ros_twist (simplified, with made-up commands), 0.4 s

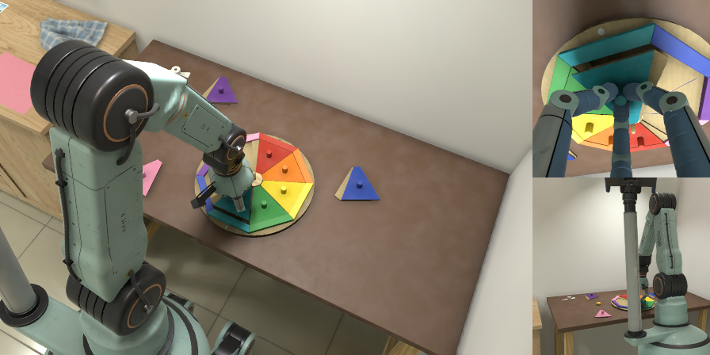R 289 -34 55, 13 -1 -99, 72 69 8, 8, tips 0 -13 146, 10 6 146, -10 6 146. Base. Camera -188 -351 1025, 48 24 -84, 45 -89 0

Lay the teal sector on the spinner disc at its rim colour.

twist: {linear: {x: 0.001, y: 0.000, z: -0.005}, angular: {x: 0.00, y: 0.00, z: 0.00}}
gripper: {position: 0.000}
thumb: {thumb_x: 0.000, thumb_y: 0.000, thumb_z: 0.000}
index: {index_x: 0.000, index_y: 0.000, index_z: 0.000}
middle: {middle_x: 0.000, middle_y: 0.000, middle_z: 0.000}
cmd_vel: {linear: {x: 0.000, y: 0.000}, angular: {z: 0.000}}
